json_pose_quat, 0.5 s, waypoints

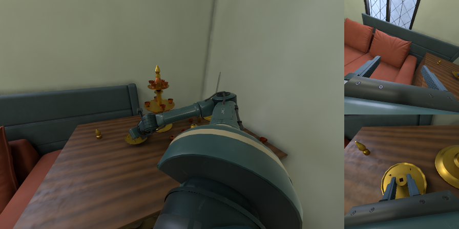R 450 -460 48, 68 -26 -68, -36 -93 0, 27. L 468 313 337, 86 -42 -29, -44 -90 0, 110. Base. Head -66 29. Camera 67 -83 443, 36 -80 -48, -91 -41 0
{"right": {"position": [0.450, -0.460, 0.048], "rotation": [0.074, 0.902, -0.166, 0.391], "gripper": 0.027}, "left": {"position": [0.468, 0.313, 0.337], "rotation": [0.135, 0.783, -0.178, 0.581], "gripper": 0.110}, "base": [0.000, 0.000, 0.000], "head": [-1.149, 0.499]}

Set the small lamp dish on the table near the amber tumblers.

{"right": {"position": [0.452, -0.458, 0.029], "rotation": [0.075, 0.902, -0.164, 0.393], "gripper": 0.001}, "head": [-1.147, 0.499]}
